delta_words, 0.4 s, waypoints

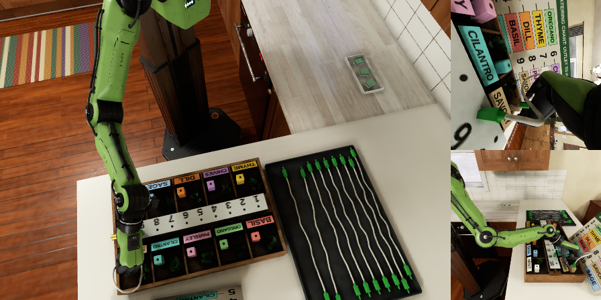R -315 899 67, -57 76 -32, 44 -5 -90, 21, tips 16 20 124, 15 69 126, 6 43 73, -10 40 66. Base. Camera 1934, -2 90 43, 100 2 0

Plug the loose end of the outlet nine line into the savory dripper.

R right 2 up 42 away 40 tipnear 2 cw 1 tipleft 1 close 4t500504501i500499500m500500500r500500500 B500500500
